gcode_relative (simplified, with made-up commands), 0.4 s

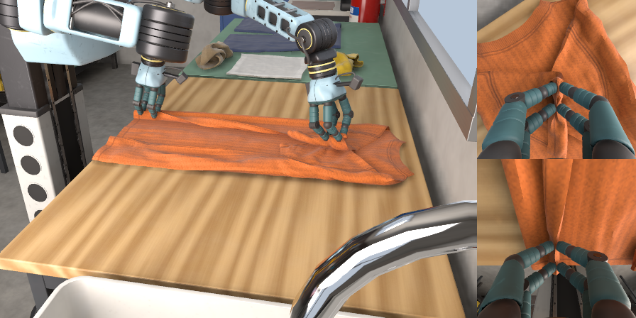R 166 44 870, -19 0 -98, 4 -100 0, 1, tips 19 -10 129, 19 7 128, -19 8 128, -19 -8 129. L 648 -27 886, 27 -15 -95, -50 -86 0, 0, tips 18 10 129, 19 -6 127, -19 -8 128, -19 8 128. Base. Camera 674 -1006 1335, -22 86 -47, 97 24 -1

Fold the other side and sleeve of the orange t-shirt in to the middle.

T1 G91 G1 X0.0 Y0.0 Z0.0 A-0.5 B-0.1 C0.0 S0.0
T1 M100 (thumb) 0.0 -10.2 4.4
T1 M100 (index) 0.0 14.6 6.5
T1 M100 (middle) 0.0 14.2 7.1
T1 M100 (ring) 0.0 -14.1 7.1
T2 G91 G1 X0.7 Y-0.7 Z-3.3 A1.0 B1.0 C0.1 S0.0
T2 M100 (thumb) 0.2 9.0 7.0
T2 M100 (index) 0.0 -12.3 10.5
T2 M100 (middle) 0.0 -12.6 11.1
T2 M100 (ring) 0.0 12.6 11.2
